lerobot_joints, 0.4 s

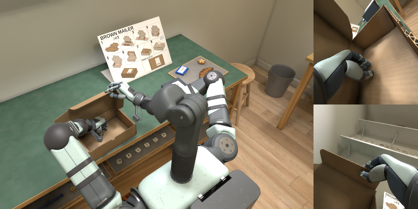R joints 117 41 50 125 -51 42 -88, 528 -17 1050, 70 65 -29, 36 3 93, 0, tips 14 36 103, 18 45 106, 3 44 104, -12 43 103. L joints 132 9 15 97 -23 -9 -50, 546 33 817, 8 -15 -98, -50 85 -17, 14, tips 12 -26 104, 18 -53 106, 4 -53 105, -10 -53 102. Torso joints 564. Base. Camera -223 311 1753, 57 -44 -70, -61 -79 1
{"right_j1.pos": 116.9, "right_j2.pos": 41.2, "right_j3.pos": 49.8, "right_j4.pos": 125.0, "right_j5.pos": -50.5, "right_j6.pos": 42.2, "right_j7.pos": -88.4, "right_grip.pos": 0, "right_thumb_x.pos": 14.0, "right_thumb_y.pos": 35.7, "right_thumb_z.pos": 102.9, "right_index_x.pos": 18.4, "right_index_y.pos": 45.3, "right_index_z.pos": 106.2, "right_middle_x.pos": 2.7, "right_middle_y.pos": 44.3, "right_middle_z.pos": 104.5, "right_ring_x.pos": -11.5, "right_ring_y.pos": 42.6, "right_ring_z.pos": 103.5, "left_j1.pos": 131.9, "left_j2.pos": 8.9, "left_j3.pos": 15.1, "left_j4.pos": 97.4, "left_j5.pos": -22.5, "left_j6.pos": -9.3, "left_j7.pos": -50.2, "left_grip.pos": 17, "left_thumb_x.pos": 11.9, "left_thumb_y.pos": -26.5, "left_thumb_z.pos": 103.8, "left_index_x.pos": 17.5, "left_index_y.pos": -52.8, "left_index_z.pos": 105.7, "left_middle_x.pos": 3.6, "left_middle_y.pos": -52.7, "left_middle_z.pos": 105.2, "left_ring_x.pos": -10.4, "left_ring_y.pos": -53.4, "left_ring_z.pos": 102.5, "t1.pos": 563.9, "forward.pos": 0.0, "left.pos": 0.0, "turn_left.pos": 0.0}

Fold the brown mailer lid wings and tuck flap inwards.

{"right_j1.pos": 107.6, "right_j2.pos": 38.9, "right_j3.pos": 48.3, "right_j4.pos": 122.5, "right_j5.pos": -64.2, "right_j6.pos": 36.2, "right_j7.pos": -101.2, "right_grip.pos": 0, "right_thumb_x.pos": 14.3, "right_thumb_y.pos": 35.5, "right_thumb_z.pos": 103.2, "right_index_x.pos": 18.1, "right_index_y.pos": 46.1, "right_index_z.pos": 106.8, "right_middle_x.pos": 2.8, "right_middle_y.pos": 44.2, "right_middle_z.pos": 104.7, "right_ring_x.pos": -11.2, "right_ring_y.pos": 42.5, "right_ring_z.pos": 103.5, "left_j1.pos": 130.9, "left_j2.pos": 8.9, "left_j3.pos": 14.9, "left_j4.pos": 97.3, "left_j5.pos": -22.6, "left_j6.pos": -9.0, "left_j7.pos": -50.7, "left_grip.pos": 31, "left_thumb_x.pos": 11.8, "left_thumb_y.pos": -15.6, "left_thumb_z.pos": 106.2, "left_index_x.pos": 17.5, "left_index_y.pos": -53.0, "left_index_z.pos": 105.8, "left_middle_x.pos": 3.6, "left_middle_y.pos": -52.9, "left_middle_z.pos": 105.3, "left_ring_x.pos": -10.7, "left_ring_y.pos": -53.6, "left_ring_z.pos": 102.7, "t1.pos": 562.7, "forward.pos": 0.0, "left.pos": 0.0, "turn_left.pos": 0.0}
